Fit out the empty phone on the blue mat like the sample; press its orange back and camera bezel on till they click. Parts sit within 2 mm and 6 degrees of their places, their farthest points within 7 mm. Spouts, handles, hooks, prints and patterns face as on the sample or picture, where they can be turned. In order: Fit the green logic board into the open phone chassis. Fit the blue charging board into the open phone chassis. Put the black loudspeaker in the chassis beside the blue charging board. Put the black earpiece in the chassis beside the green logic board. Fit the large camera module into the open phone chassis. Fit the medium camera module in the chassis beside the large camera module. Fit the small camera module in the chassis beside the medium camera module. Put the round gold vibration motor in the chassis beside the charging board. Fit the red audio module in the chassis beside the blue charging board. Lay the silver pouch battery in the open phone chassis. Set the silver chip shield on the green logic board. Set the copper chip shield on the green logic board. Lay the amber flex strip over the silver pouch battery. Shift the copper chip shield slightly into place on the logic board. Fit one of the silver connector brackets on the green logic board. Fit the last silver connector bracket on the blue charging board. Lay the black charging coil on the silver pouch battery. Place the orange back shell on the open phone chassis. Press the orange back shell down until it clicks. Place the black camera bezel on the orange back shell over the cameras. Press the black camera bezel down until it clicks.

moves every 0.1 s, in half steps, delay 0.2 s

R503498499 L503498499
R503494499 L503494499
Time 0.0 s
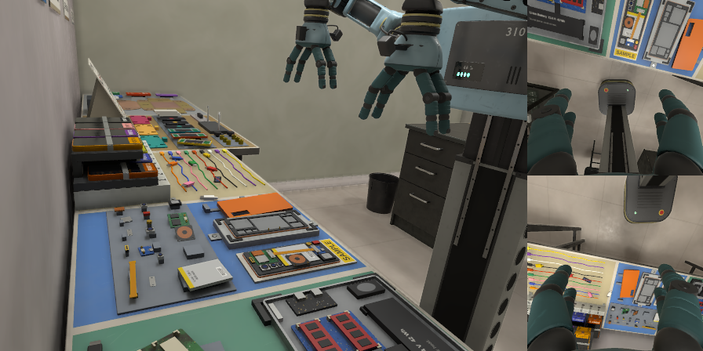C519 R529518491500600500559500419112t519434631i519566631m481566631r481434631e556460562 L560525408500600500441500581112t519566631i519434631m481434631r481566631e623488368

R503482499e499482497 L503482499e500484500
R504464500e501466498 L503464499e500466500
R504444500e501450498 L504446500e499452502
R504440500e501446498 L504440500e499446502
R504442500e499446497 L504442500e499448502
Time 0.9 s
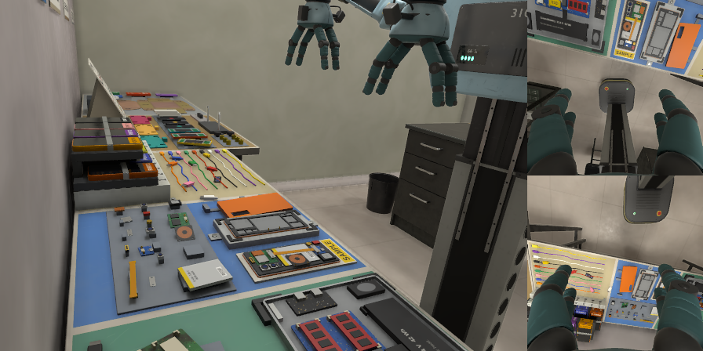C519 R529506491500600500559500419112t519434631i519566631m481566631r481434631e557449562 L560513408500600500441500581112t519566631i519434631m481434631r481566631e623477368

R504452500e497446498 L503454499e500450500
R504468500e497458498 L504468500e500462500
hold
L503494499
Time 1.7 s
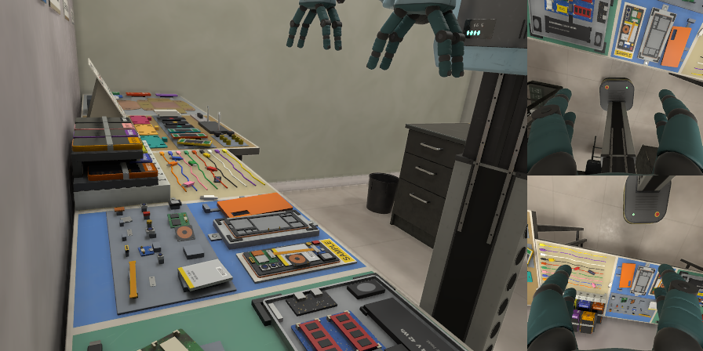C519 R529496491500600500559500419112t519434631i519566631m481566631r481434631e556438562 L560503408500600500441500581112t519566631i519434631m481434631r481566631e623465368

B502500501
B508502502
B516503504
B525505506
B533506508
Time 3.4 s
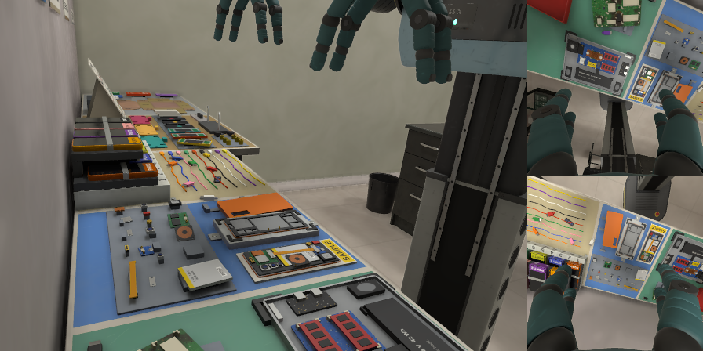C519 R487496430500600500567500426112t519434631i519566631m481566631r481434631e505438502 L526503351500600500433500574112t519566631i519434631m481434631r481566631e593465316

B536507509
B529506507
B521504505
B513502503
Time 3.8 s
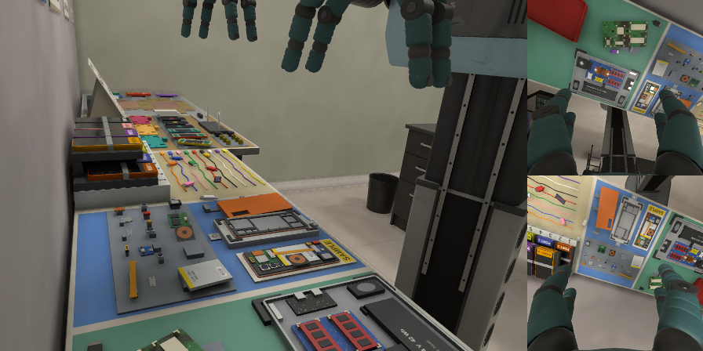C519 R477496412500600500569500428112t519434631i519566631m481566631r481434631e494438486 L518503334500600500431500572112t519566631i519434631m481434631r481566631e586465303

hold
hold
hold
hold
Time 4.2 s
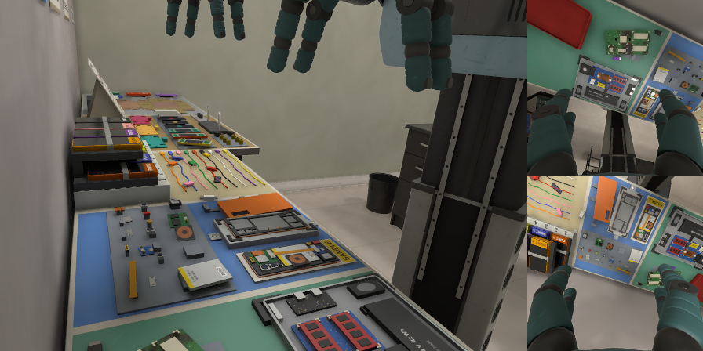C519 R474496408500600500569500428112t519434631i519566631m481566631r481434631e492438483 L516503330500600500431500572112t519566631i519434631m481434631r481566631e585465300

hold
hold
hold
hold
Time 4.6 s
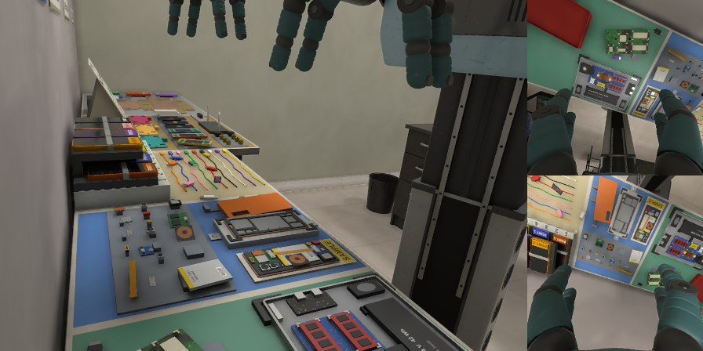C519 R475496408500600500569500428112t519434631i519566631m481566631r481434631e492438483 L517503331500600500431500572112t519566631i519434631m481434631r481566631e585465300

hold
hold
hold
hold
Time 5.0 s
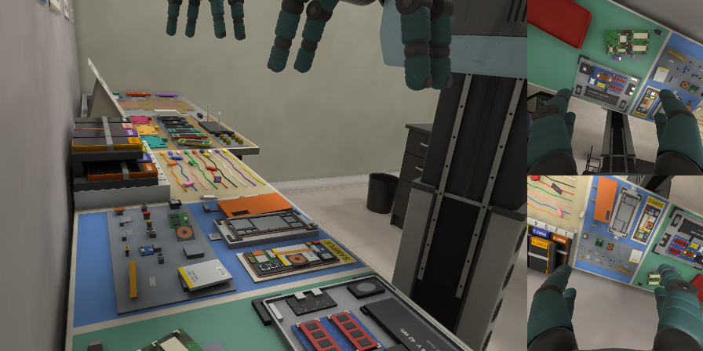C519 R475496408500600500569500428112t519434631i519566631m481566631r481434631e492438483 L517503331500600500431500572112t519566631i519434631m481434631r481566631e585465300

hold
hold
hold
hold
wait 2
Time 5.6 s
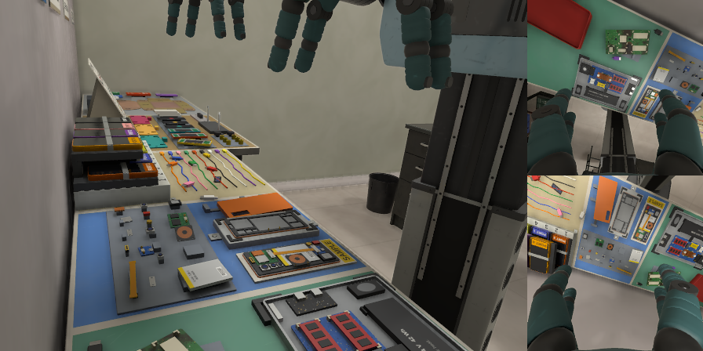C519 R475496408500600500569500428112t519434631i519566631m481566631r481434631e492438483 L517503331500600500431500572112t519566631i519434631m481434631r481566631e585465300

hold
R495504504
R483516513499496502500
R466532524499492502500e497528514
R449554538499488502500e496542519
R437578547501482503500e494554522
R434606557505474503500e492570523
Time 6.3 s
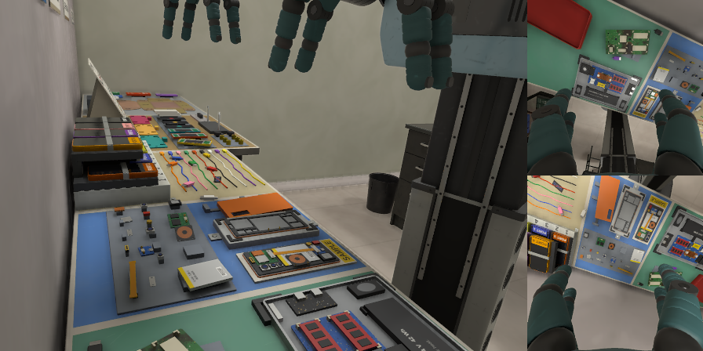C519 R472498410500600499571500429112t519434631i519566631m481566631r481434631e491440484 L517503330500600500431500572112t519566631i519434631m481434631r481566631e585465300

R439632560508462502500e487588518
R451654558513452501500e483598509
R470670550516440500500e481608501
R490678538522430498500e478614490
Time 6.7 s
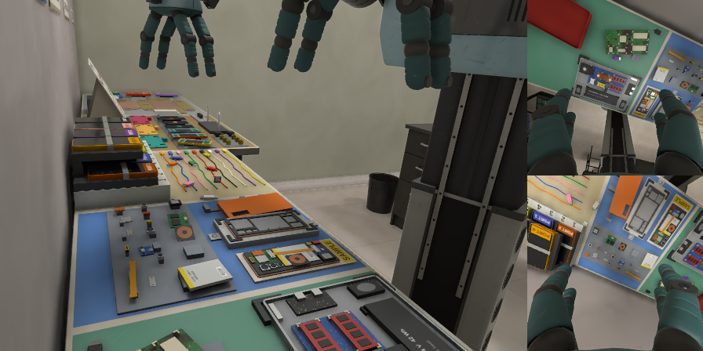C519 R459517419500600501581501442112t519434631i519566631m481566631r481434631e490455488 L517503331500600500431500572112t519566631i519434631m481434631r481566631e585466300

R507678525524422498500e477612476
R521666512524416498500e478600465
R528648500524414498500e478584458
R529626493523416499500e480570454
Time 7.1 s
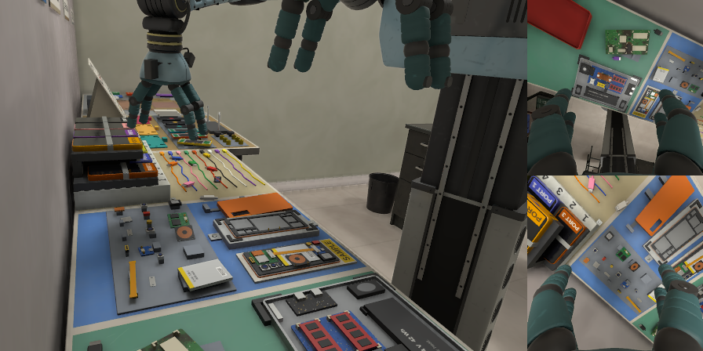C519 R457547426500599512597503478112t519434631i519566631m481566631r481434631e487473486 L516503331500600500431500572112t519566631i519434631m481434631r481566631e585466300

R526600490521424500500e483558456
R522576489518438501500e487544463
R518550492513456501500e489528471
R511526497508474502500
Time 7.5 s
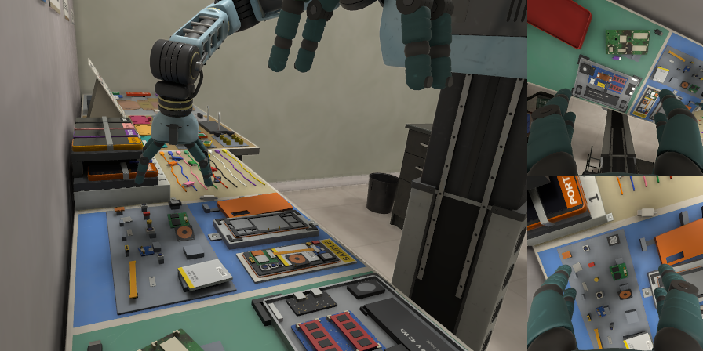C519 R460567425492597523597502524112t519434631i519566631m481566631r481434631e484483479 L517503330500600500431500572112t519566631i519434631m481434631r481566631e585465300

hold
hold
R503500499
hold
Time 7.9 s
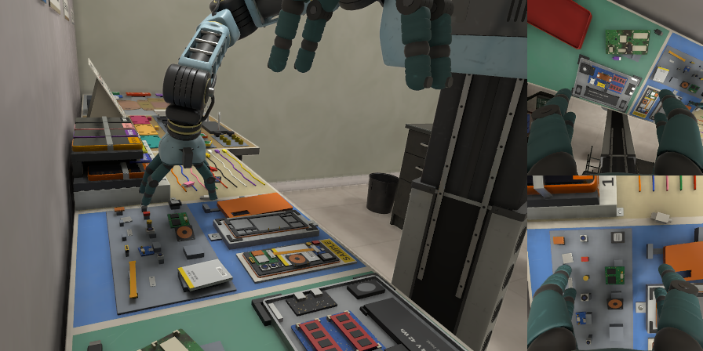C519 R462572424488596526592501539112t519434631i519566631m481566631r481434631e483485477 L517503331500600500431500572112t519566631i519434631m481434631r481566631e585465300

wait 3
R504496500
R506496501
hold
hold
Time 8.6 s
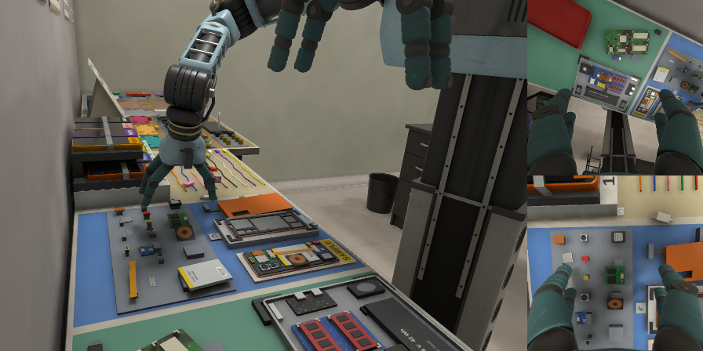C519 R462572424488596526592501539112t519434631i519566631m481566631r481434631e483485477 L517503331500600500431500572112t519566631i519434631m481434631r481566631e585465300

hold
R503506499t500506500i500494500m500494500r500506500
R503514499t500512500i500488500m500488500r500512500
R503530499t500512500i500489500m500489500r500511500
R503544499t500511500i500489500m500489500r500511500
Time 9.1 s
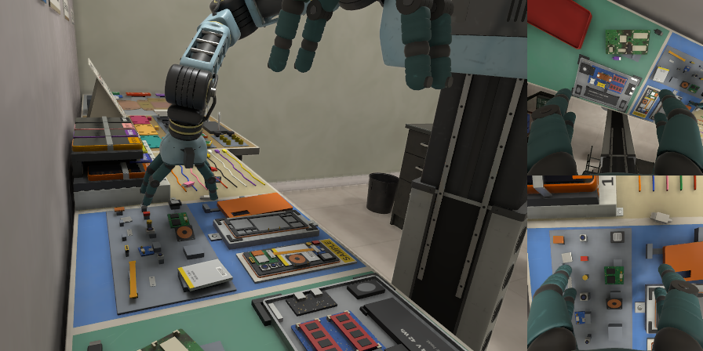C519 R462573424488596526592501539109t519438631i519563631m481563631r481437631e483485477 L517503331500600500431500572112t519566631i519434631m481434631r481566631e585465300

R503554499t500511500i500489500m500489500r500511500
R502556501t500511494i500489497m500489497r500511497
R502546501t500511489i500489492m500489492r500511492
R504532500t500516482i500486485m500486485r500514485
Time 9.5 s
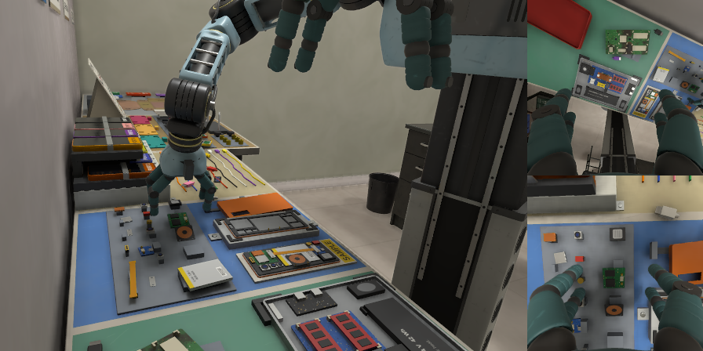C519 R462579424488596526592501539083t519451631i519550632m481550632r481450632e483488475 L517503331500600500431500572112t519566631i519434631m481434631r481566631e585465300

R504516500t500514485i500485483m500485483r500515483
Rt500510489i500488486m500488486r500512486
Rt500503496i500491490m500491490r500509490
Rt500502497i500497496m500497496r500503496
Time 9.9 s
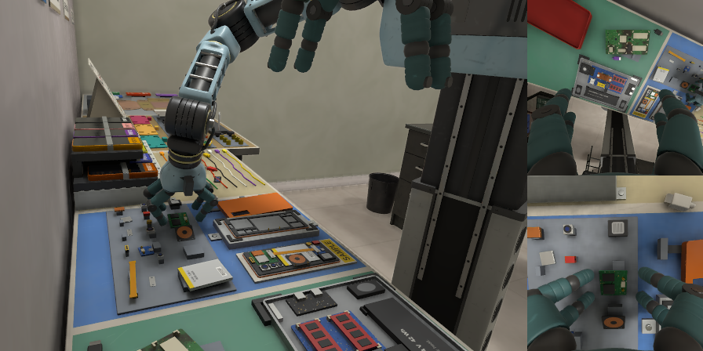C519 R462585424488596526592501539048t519470615i519534619m481534619r481466619e483491473 L517503331500600500431500572112t519566631i519434631m481434631r481566631e585465300

Rt500501499i500497498m500498498r500502498
Rt500504498i500495498m500495498r500505498
Rt500501500i500499500m500499500r500501500
Ri500500499m500500499r500500499
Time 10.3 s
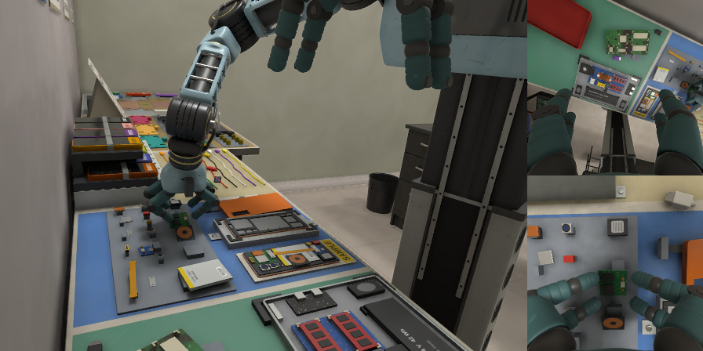C519 R462586424488596526592501539033t519476609i519524610m481525610r481475610e483491473 L517503331500600500431500572112t519566631i519434631m481434631r481566631e585465300

Rt500499501i500501500m500501500r500499500
Ri500501500
Rt500499500
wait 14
R498504499501500498500
R496510500
R496514500
R498516499503498499500
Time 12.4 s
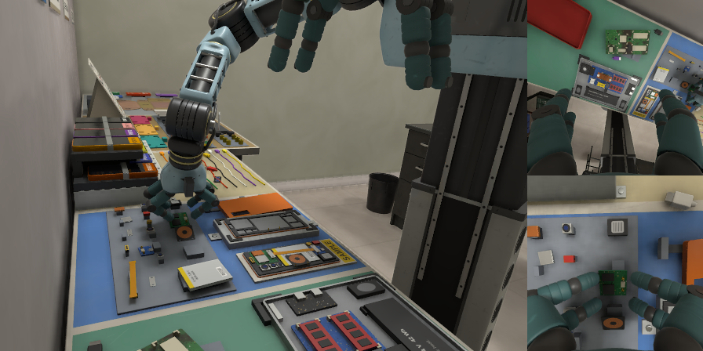C519 R462586424488596526592501539033t519475609i519525609m481524609r481476609e483492472 L517503331500600500431500572112t519566631i519434631m481434631r481566631e585465300

R500514500
R503510499
hold
R503502499
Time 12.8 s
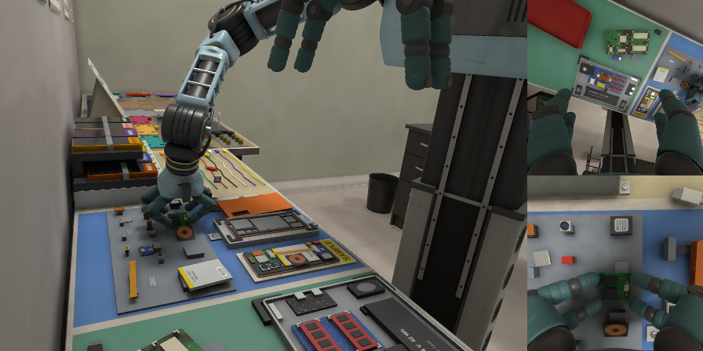C519 R461589424489596527592499540033t519475609i519525609m481524609r481476609e483494471 L517503331500600500431500572112t519566631i519434631m481434631r481566631e585465300

hold
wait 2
Rt500505500i500495500m500495500r500505500
hold
Rt500505500i500495500
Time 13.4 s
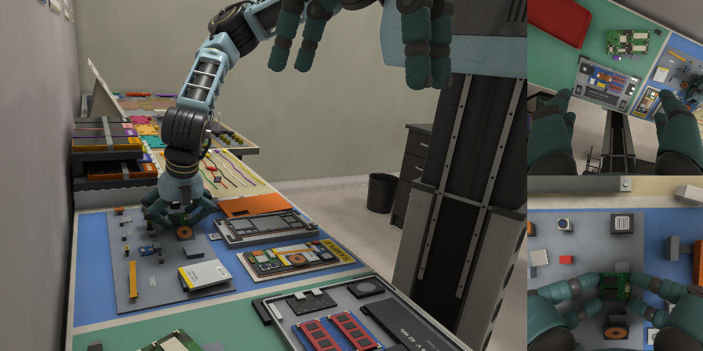C519 R461590424489595527592499540033t519475609i519525609m481524609r481476609e483494470 L517503331500600500431500572112t519566631i519434631m481434631r481566631e585465300

Rt500502499i500497499m500497499r500503499
Rt500503497i500494496m500494496r500506496
Rt500504497i500493496m500493496r500507496
Ri500493496
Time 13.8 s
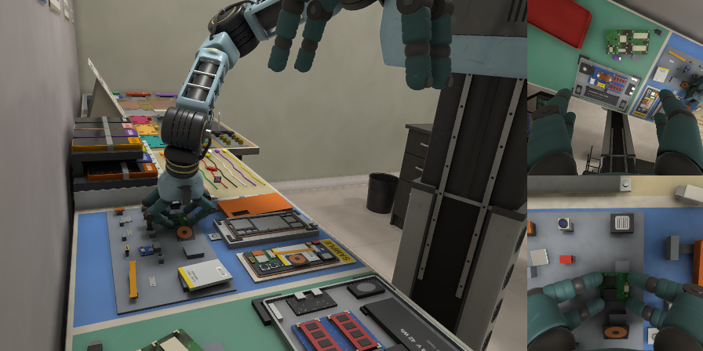C519 R461590424489595527592499540027t519479609i519522610m481521610r481479609e483494470 L517503331500600500431500572112t519566631i519434631m481434631r481566631e585465300

hold
R502494501
R502488501
R504476500497500501500
R509462500496500500500
R522454498492500498500
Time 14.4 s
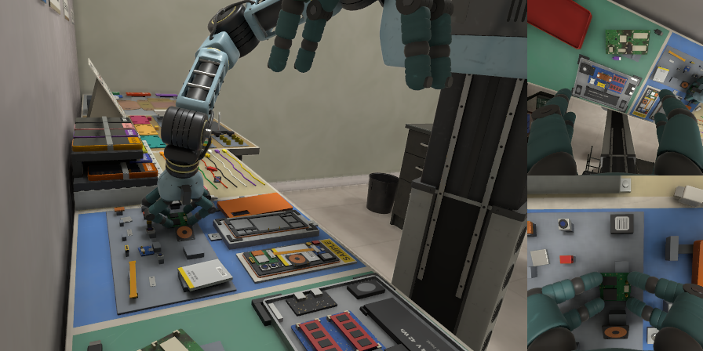C519 R461589424489595527592499540027t519479609i519521610m481521610r481479609e483493471 L516503331500600500431500572112t519566631i519434631m481434631r481566631e585465300

R536454497491500495500
R553464496488500493500
R570476494483500493500
R587486492480500491500
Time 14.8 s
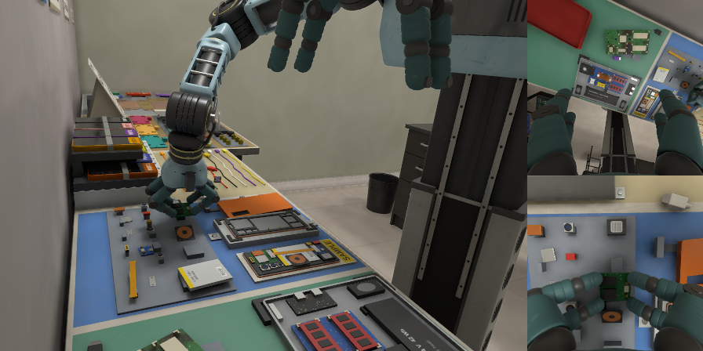C519 R464583424489597524592500540027t519479609i519521610m481521610r481479609e483489475 L517503331500600500431500572112t519566631i519434631m481434631r481566631e585465300

R602492491478500490500
R606498491476500489500
R602506491478500490500
R587516492480500491500
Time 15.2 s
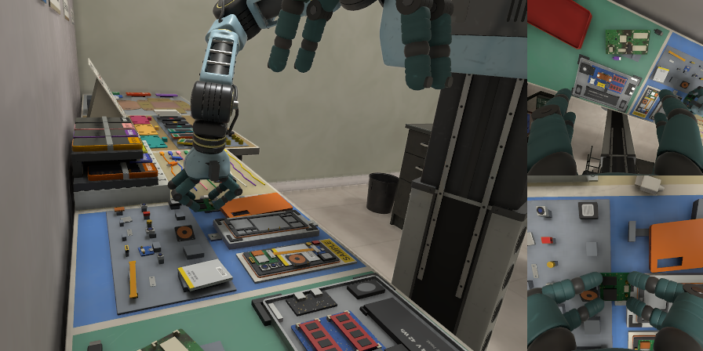C519 R477580423494599514592500540027t519479609i519521610m481521610r481479609e485485480 L517503331500600500431500572112t519566631i519434631m481434631r481566631e585466300

R566526493486500492500
R543530497490500494500
R524528498
R512522500
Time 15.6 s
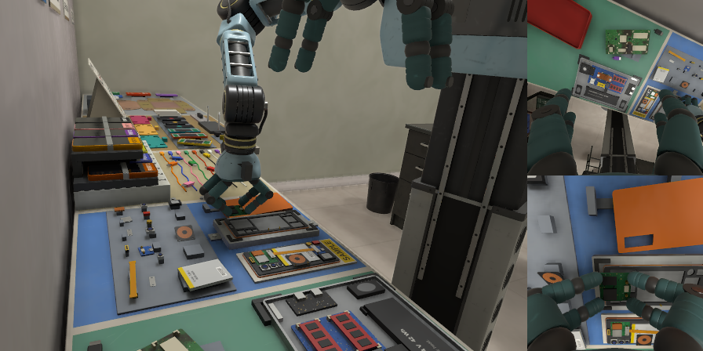C519 R492582421499600502592500540027t519479609i519521610m481521610r481479609e487484483 L517503331500600500431500572112t519566631i519434631m481434631r481566631e585466300

hold
hold
hold
hold
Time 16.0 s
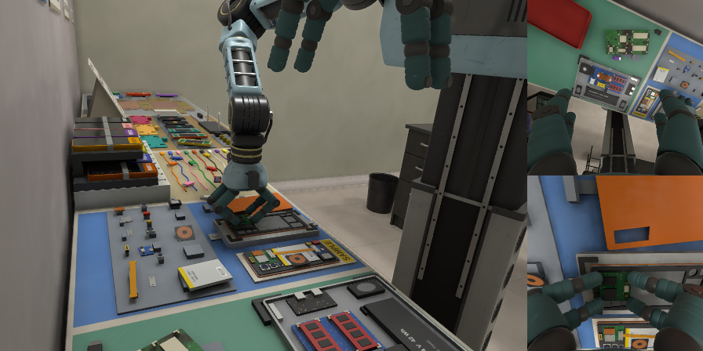C519 R494586421501600500592499540027t519479609i519521610m481521610r481479609e487486482 L517503331500600500431500572112t519566631i519434631m481434631r481566631e585465300

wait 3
R500500500500498500500
R500502500
R500506500
R501506498
R503508499
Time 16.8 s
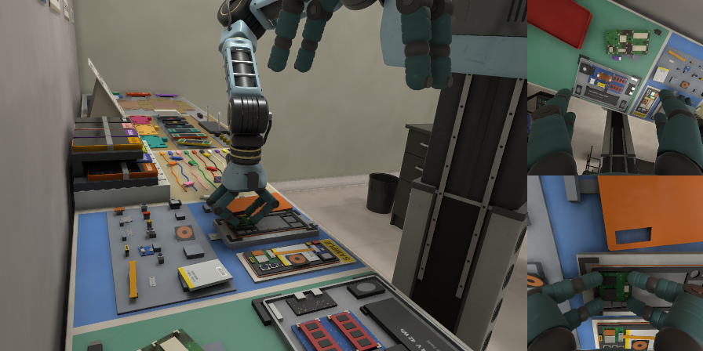C519 R494587421501600500591499541027t519479609i519521610m481521610r481479609e487486482 L517503331500600500431500572112t519566631i519434631m481434631r481566631e585466300

R502506501
R501504498
hold
R502502501
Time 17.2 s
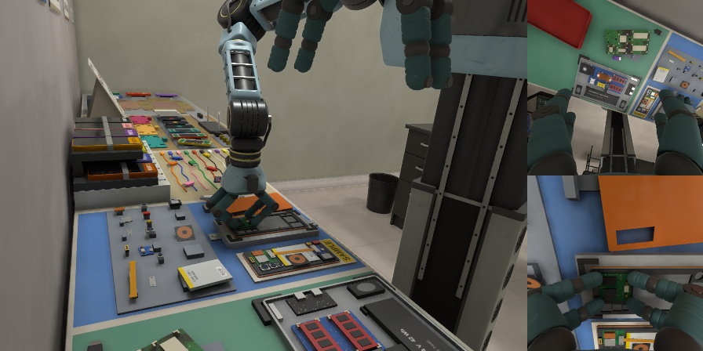C519 R494588421501600500591499541027t519479609i519521609m481521610r481479609e487487482 L517503331500600500431500572112t519566631i519434631m481434631r481566631e585465300

R502502504
hold
R502502501
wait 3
Rt500502499i500496498m500496498r500503498
Rt500501500i500500501m500501500r500500499
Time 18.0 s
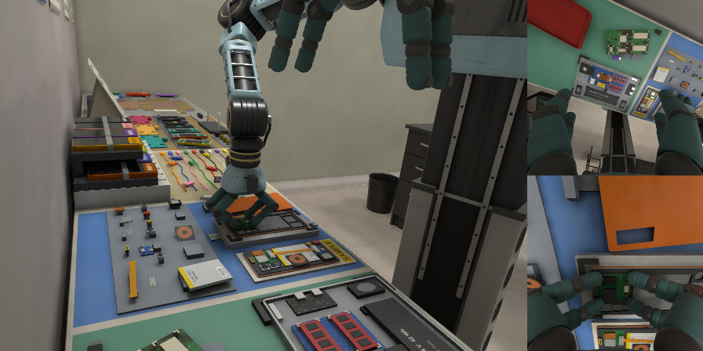C519 R494588421501600500591499541027t519479609i519521609m481521609r481479609e487487482 L517503331500600500431500572112t519566631i519434631m481434631r481566631e585466300

Rt500498500i500502500m500502500r500498500
Rt500496501i500504501m500504501r500496501
Rt500495502i500505502m500505502r500495502
Rt500494502i500506502m500506502
Rr500495502
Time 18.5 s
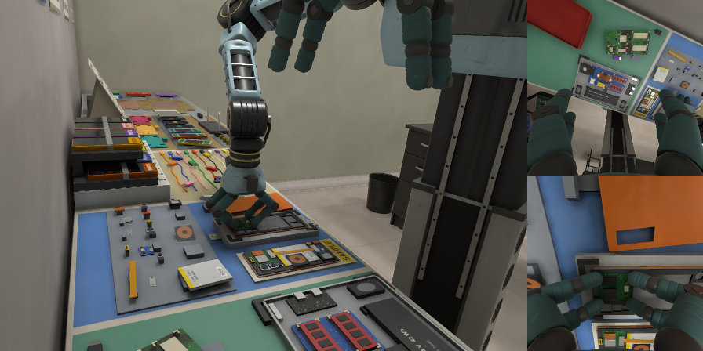C519 R494588421501600500591499541029t519477609i519522609m481522609r481477609e487487482 L517503331500600500431500572112t519566631i519434631m481434631r481566631e585466300

Rt500495502i500505501
Ri500504501m500501500
Rm500500499r500497502
R502498501
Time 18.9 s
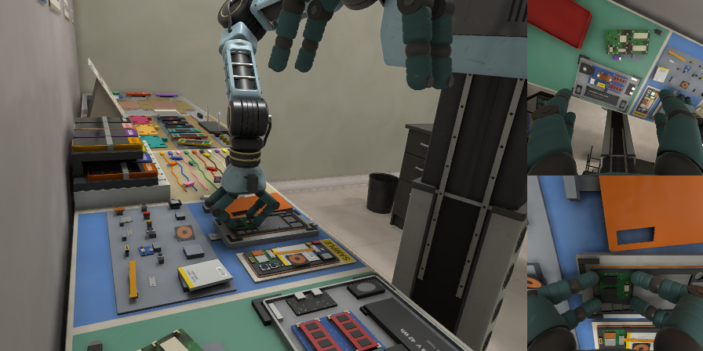C519 R494587421500600500591500541036t519474610i519526610m481526611r481474610e487487482 L517503331500600500431500572112t519566631i519434631m481434631r481566631e585466300

R502492501
R502488501
Ri500501500
Rt500500499i500500499r500500499
Rt500501499r500501499
